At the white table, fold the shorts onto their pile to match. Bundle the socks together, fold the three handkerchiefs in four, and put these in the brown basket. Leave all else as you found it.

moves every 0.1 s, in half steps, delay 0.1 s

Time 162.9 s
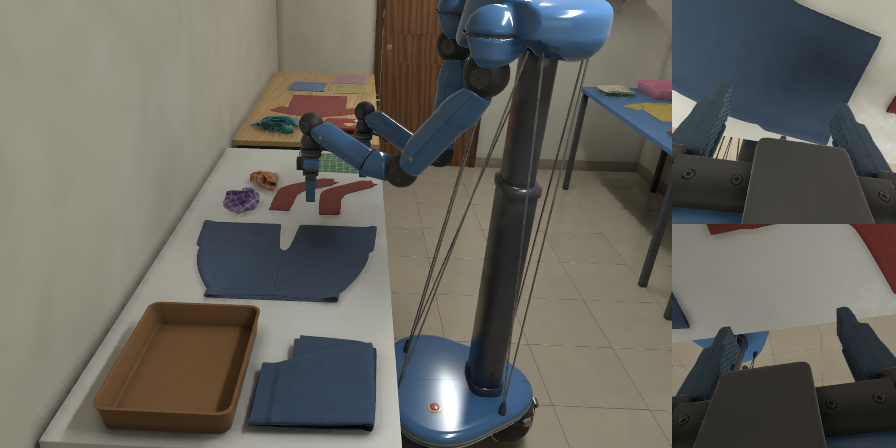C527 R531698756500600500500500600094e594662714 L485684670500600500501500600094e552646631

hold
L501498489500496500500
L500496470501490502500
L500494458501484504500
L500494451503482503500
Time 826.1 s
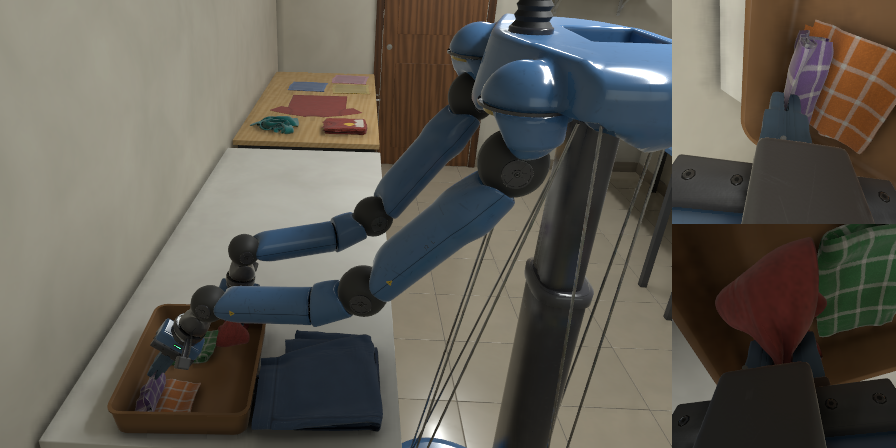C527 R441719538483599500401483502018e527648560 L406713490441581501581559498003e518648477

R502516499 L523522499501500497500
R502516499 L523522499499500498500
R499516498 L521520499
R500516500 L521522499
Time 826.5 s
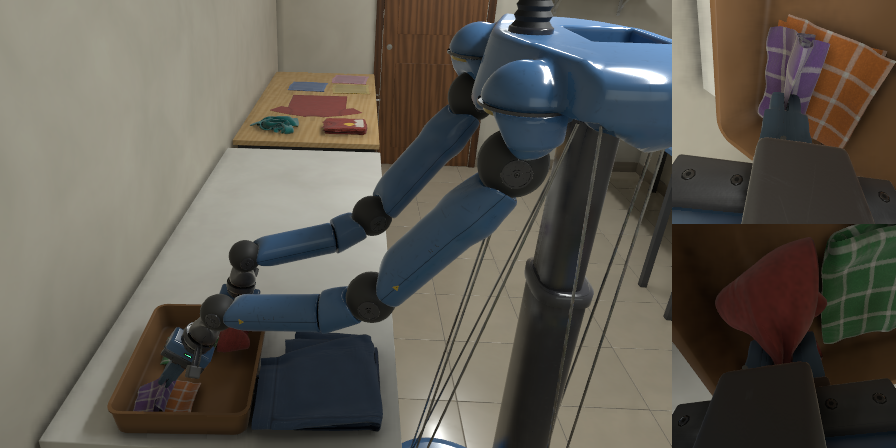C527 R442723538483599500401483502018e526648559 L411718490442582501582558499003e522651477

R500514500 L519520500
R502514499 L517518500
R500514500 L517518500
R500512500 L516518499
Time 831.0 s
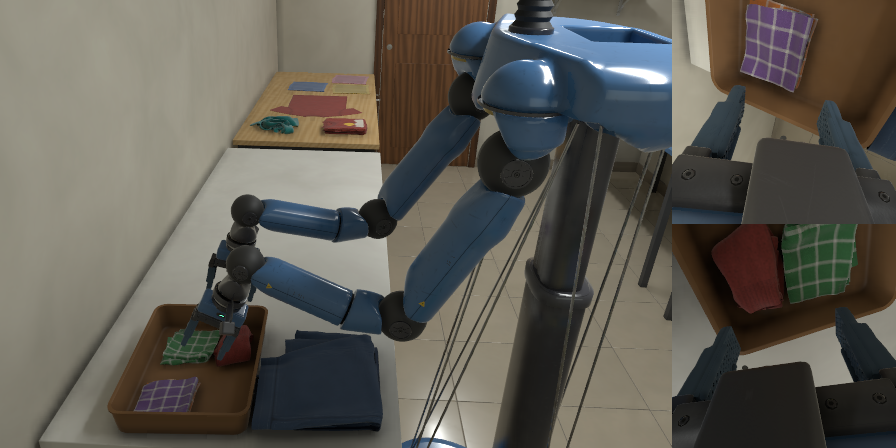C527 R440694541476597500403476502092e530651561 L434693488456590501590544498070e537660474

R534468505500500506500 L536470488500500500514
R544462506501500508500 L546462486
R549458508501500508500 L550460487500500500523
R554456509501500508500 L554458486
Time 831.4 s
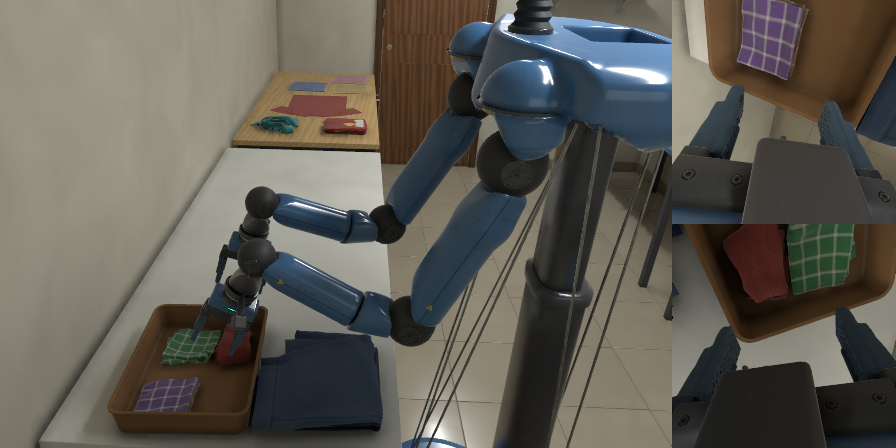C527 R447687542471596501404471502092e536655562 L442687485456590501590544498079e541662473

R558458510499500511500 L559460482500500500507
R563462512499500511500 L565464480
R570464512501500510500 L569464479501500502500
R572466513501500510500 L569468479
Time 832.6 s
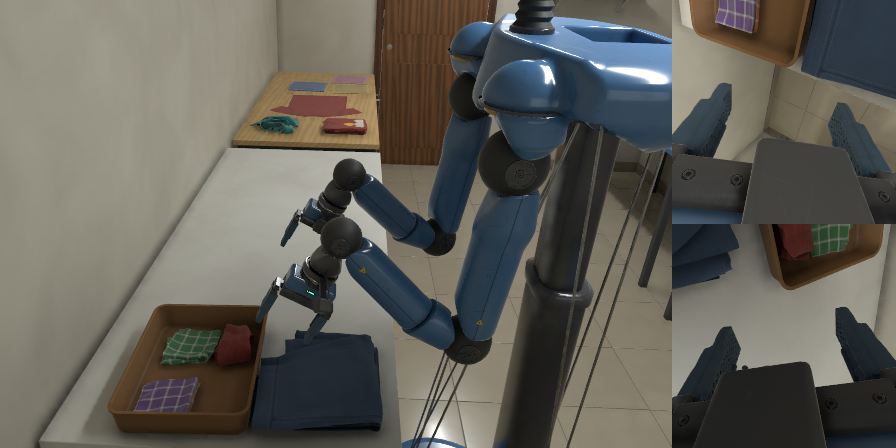C527 R484669549453588501412453502092e569668571 L479669474453588501588547498094e567668469

hold
hold
hold
hold
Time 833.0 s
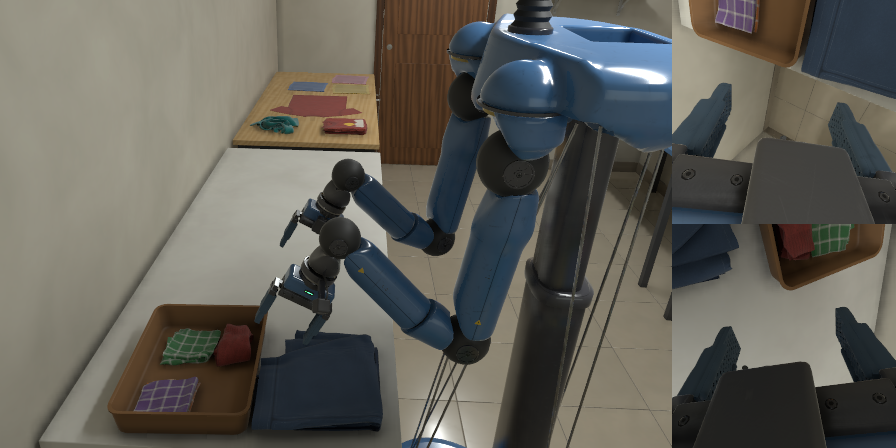C527 R483669549453588501412453502092e569668571 L478669474453588501588547498094e567668469

hold
hold
hold
hold
hold
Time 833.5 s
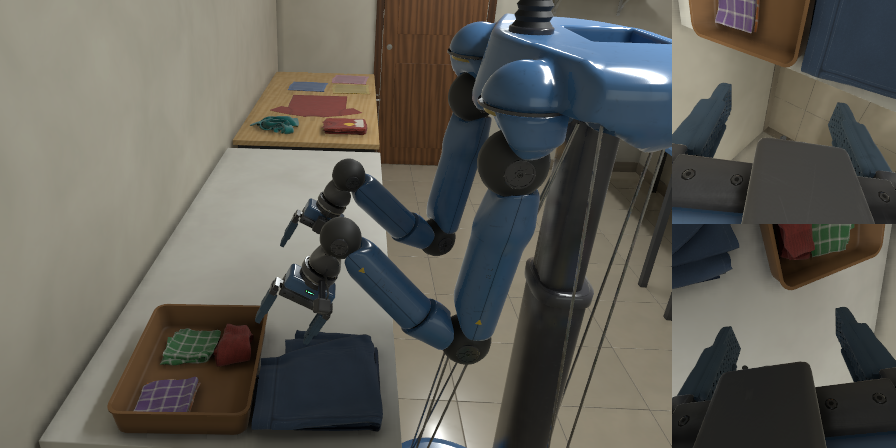C527 R484669549453588501412453502092e569668571 L478669474453588501588547498094e567668469

hold
hold
hold
hold
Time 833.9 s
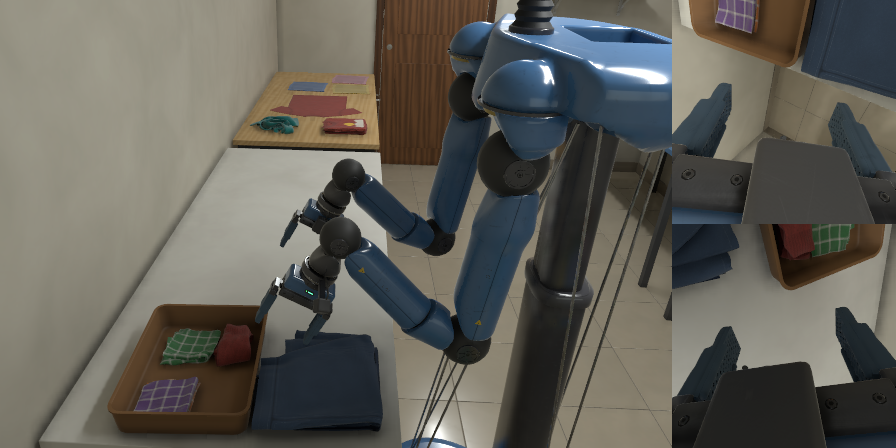C527 R484669549453588501412453502092e569668571 L478669474453588501588547498094e567668469

hold
hold
hold
hold
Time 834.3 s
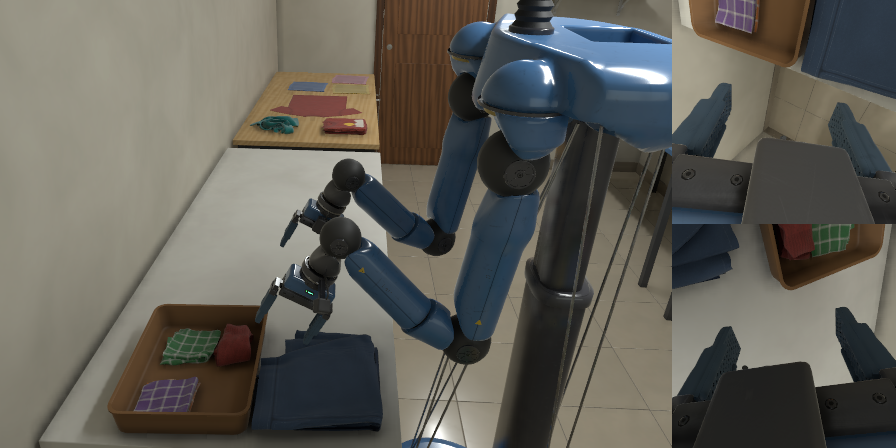C527 R484669549453588501412453502092e569668571 L478669474453588501588547498094e567668469

done
